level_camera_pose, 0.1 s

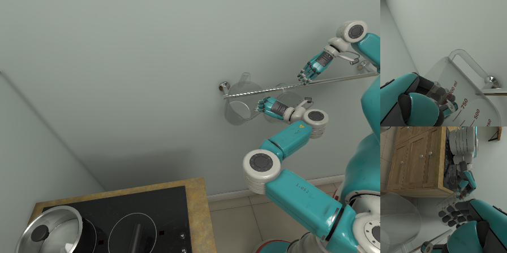R 345 440 586, -26 92 28, -71 1 -71, 36, tips 10 8 82, 14 53 82, 3 53 83, -8 54 80, -18 56 72. L 181 464 506, -34 61 71, 73 65 -21, 0, tips 10 -25 81, 14 -33 82, 3 -30 82, -8 -30 79, -19 -42 71. Camera 687, -8 73 68, 99 10 0
R586610397474592528429501429036t500500500i500500500m500500500r500500500l500500500 L545616376466561571573565479000t500500500i500500500m500500500r500500500l500500500

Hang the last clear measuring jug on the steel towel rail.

R586610396474592528429501429036i500501500 L545618378466561572573565479000t496476486i499515492m501511492r500501500
